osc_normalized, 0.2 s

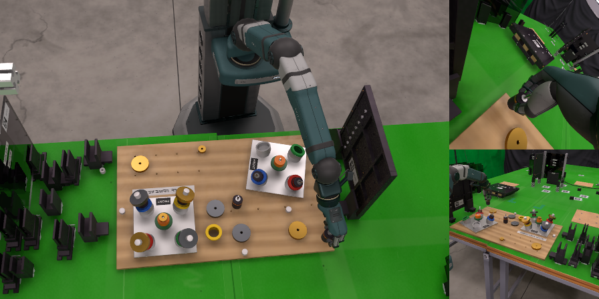R 791 79 91, 2 0 -100, 100 9 2, 25, tips 15 27 124, 21 67 125, 4 67 125. Base. Camera 1157 -405 1448, -46 15 -88, 22 97 6

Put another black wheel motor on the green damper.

[-0.013, 0.002, 0.100, 0.001, 0.001, 0.008, 0.80, 0.000, 0.000, 0.000, 0.000, 0.000, 0.000, 0.000, 0.000, 0.000, 0.000, 0.000, 0.000]
